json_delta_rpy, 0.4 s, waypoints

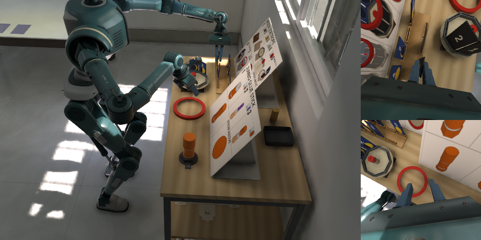R 455 -181 160, 38 28 -88, 61 -79 1, 43. L 586 204 79, -1 -49 -87, -100 1 1, 10. Base. Camera 443 -1404 1087, -2 74 -67, 100 4 2

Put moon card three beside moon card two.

{"left": {"position": {"x": 0.1, "y": -0.4, "z": 0.0}, "rotation": {"roll": 0.1, "pitch": 0.0, "yaw": 0.1}, "grip": 0.00}}
